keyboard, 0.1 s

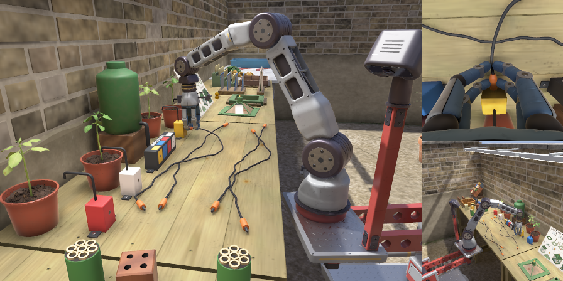R -80 362 1231, 6 100 -1, -18 0 -98, 2, tips 19 -10 147, 18 8 148, -18 13 146, -18 -11 146. Base. Camera 409, 0 33 95, 100 1 0

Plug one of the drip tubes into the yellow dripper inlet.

> z30 thumb 0 -8 1 index 0 11 2 middle 0 10 1 ring 0 -9 2
